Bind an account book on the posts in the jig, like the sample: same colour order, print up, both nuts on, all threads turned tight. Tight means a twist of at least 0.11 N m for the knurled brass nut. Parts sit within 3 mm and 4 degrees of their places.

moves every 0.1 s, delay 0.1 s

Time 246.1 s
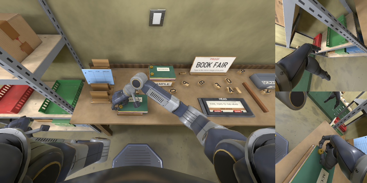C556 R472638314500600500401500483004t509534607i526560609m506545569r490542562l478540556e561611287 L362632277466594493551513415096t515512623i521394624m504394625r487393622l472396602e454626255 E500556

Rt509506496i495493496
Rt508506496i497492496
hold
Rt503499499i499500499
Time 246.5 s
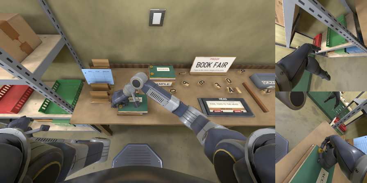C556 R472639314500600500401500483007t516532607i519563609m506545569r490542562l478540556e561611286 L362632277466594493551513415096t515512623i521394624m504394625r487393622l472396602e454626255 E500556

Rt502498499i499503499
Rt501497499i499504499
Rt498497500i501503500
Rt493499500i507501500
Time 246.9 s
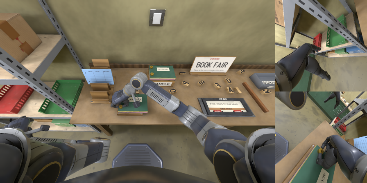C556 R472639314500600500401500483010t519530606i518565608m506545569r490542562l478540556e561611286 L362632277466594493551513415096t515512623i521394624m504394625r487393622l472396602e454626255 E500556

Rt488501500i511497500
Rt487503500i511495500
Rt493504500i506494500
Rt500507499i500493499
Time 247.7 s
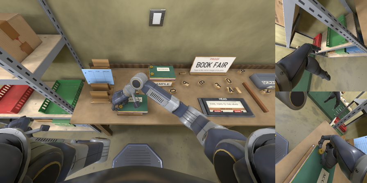C556 R472639314500600500401500483002t507535606i528559608m506545569r490542562l478540556e561611286 L362632277466594493551513415096t515512623i521394624m504394625r487393622l472396602e454626255 E500556

Rt508505497i495495496
Rt508505497i495494496
Rt509505497i495494496
Rt508505497i494493496
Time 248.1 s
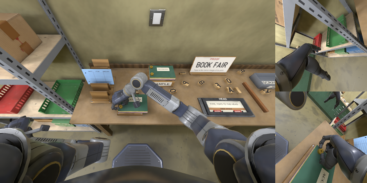C556 R472639314500600501401500483004t509534606i526561609m506545569r490542562l478540556e561611286 L362632277466594493551513415096t515512623i521394624m504394625r487393622l472396602e454626255 E500556

Rt508506496i495492496
Rt508506496
hold
Rt502498499i499501499
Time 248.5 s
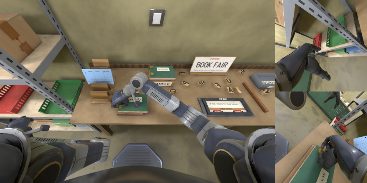C556 R472639314500600500401500483007t517532607i518563609m506545569r490542562l478540556e561611286 L362632277466594493551513415096t515512623i521394624m504394625r487393622l472396602e454626255 E500556

Rt501497499i499504499
Rt499497500i500504500
Rt495498500i505502500
Rt490500500i510499500
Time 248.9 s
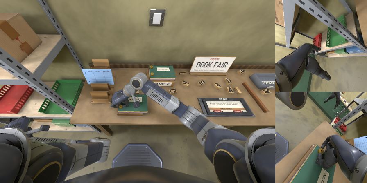C556 R472639314500600500401500483011t519529606i517566608m506545569r490542562l478540556e561611286 L362632277466594493551513415096t515512623i521394624m504394625r487393622l472396602e454626255 E500556

Rt487502500i512496500
Rt490504500i508495500
Rt496506500i502493499
Rt503508499i497492498
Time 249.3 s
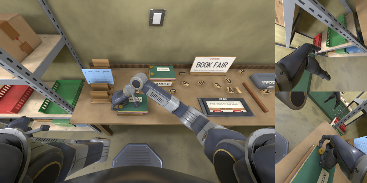C556 R472639314500600500401500483009t506530606i530563609m506545569r490542562l478540556e561611286 L362632277466594493551513415096t515512623i521394624m504394625r487393622l472396602e454626255 E500556

Rt506510498i494491497
Rt507506498
hold
Rt508505497i496494496
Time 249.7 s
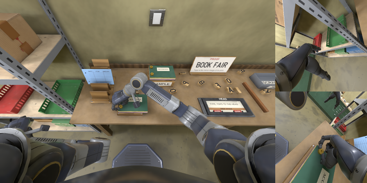C556 R472639314500600500401500483002t507535607i528559609m506545569r490542562l478540556e561611286 L362632277466594493551513415096t515512623i521394624m504394625r487393622l472396602e454626255 E500556

Rt508505497i495494496
Rt509505497i495494496
Rt509506496i495493496
Rt508506496i495493496
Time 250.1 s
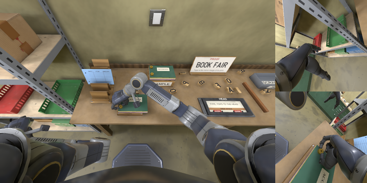C556 R472639314500600500401500483005t511533607i524562609m506545569r490542562l478540556e561611286 L362632277466594493551513415096t515512623i521394624m504394625r487393622l472396602e454626255 E500556

Rt507506496
hold
Rt503498499i499500499
Rt502497499i499503499
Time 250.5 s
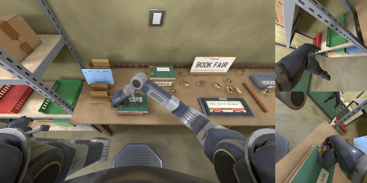C556 R472639314500600500401500483007t518532607i518563609m506545569r490542562l478540556e561611286 L362632277466594493551513415096t515512623i521394624m504394625r487393622l472396602e454626255 E500556

Rt501497499i499504499
Rt497498500i502503500
Rt491500500i508500500
Rt487502500i512497500
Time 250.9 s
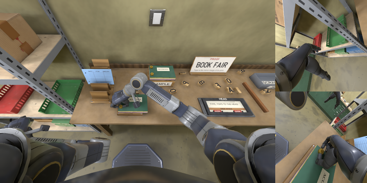C556 R472639314500600500401500483012t519528606i518567608m506545569r490542562l478540556e561611286 L362632277466594493551513415096t515512623i521394624m504394625r487393622l472396602e454626255 E500556

Rt488503500i510495500
Rt494504500i504494500
Rt501507499i498492498
Rt506510498i495491497
